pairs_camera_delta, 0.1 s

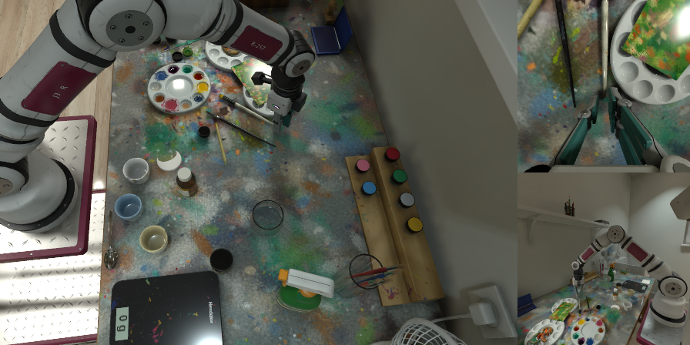R 54 -128 947, -5 42 90, 52 -76 39, 16. Camera 824, 5 -43 -90

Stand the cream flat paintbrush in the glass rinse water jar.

position x=-1 y=+2 z=+6
